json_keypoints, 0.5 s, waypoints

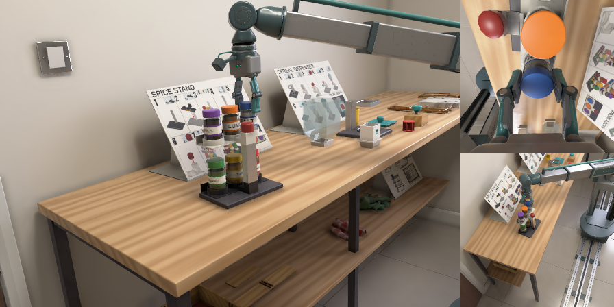R 654 -577 220, 1 1 -100, 0 -100 -1, 44. Base. Camera 1442 120 391, -69 -67 -27, -68 73 -7
{"arm": {"points": [653.8, -577.7, 339.6, 654.2, -544.8, 219.9, 654.5, -608.4, 219.3]}, "base": [0.0, 0.0, 0.000]}

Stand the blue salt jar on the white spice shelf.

{"arm": {"points": [653.8, -577.7, 339.1, 654.3, -538.3, 219.4, 654.6, -615.0, 218.7]}, "base": [0.2, 0.0, 0.000]}
